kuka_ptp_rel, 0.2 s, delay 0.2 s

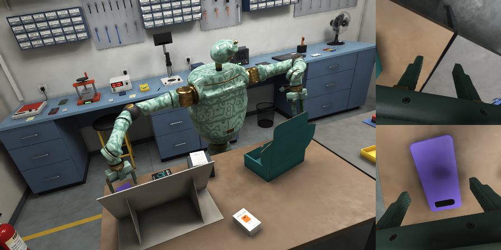R joints 92 98 -96 70 124 -94 -9, 290 -717 53, 1 0 -100, -15 99 0, 100. L joints 117 75 -101 133 120 -103 91, 394 310 151, 20 0 -98, -1 100 0, 51. Torso joints 315. Base. Camera 1214 -732 785, -82 34 -47, 45 88 -14

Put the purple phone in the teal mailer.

R: PTP_REL {A1 -1.47, A2 -0.89, A3 -2.22, A4 -0.64, A5 -0.08, A6 4.27, A7 -1.84}
R: GRIP(91.8)
